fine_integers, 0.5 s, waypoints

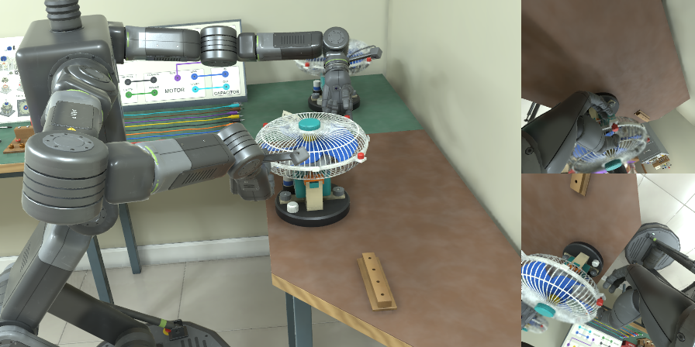R 337 -233 178, 38 92 -11, -4 -10 -99, 38, tips 15 20 124, 24 73 125, 6 73 126, -10 40 66, -21 39 60. L 588 -54 179, -32 -94 -10, -3 -9 100, 37, tips 15 -20 125, 23 -73 125, 7 -73 125, -10 -40 66, -21 -39 59. Camera 110 -1194 688, 19 86 -47, 96 -26 -7
33659,-23265,17785,-16528,3337,-2964,3754,1467,2027,12381,2392,7302,12520,586,7260,12562,-954,4010,6599,-2093,3916,5952,58762,-5385,17851,16528,-2763,-2459,3737,1479,-2035,12465,2318,-7266,12524,651,-7278,12538,-959,-4017,6592,-2100,-3938,5933

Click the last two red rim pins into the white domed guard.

34149,-21675,17671,-16518,3341,-2958,3737,1481,2036,12383,2374,7322,12516,583,7253,12565,-957,4014,6604,-2108,3936,5989,58475,-6861,17569,16591,-2783,-2462,3738,1494,-2003,12418,2316,-7322,12608,648,-7272,12542,-996,-4028,6549,-2079,-3936,5939
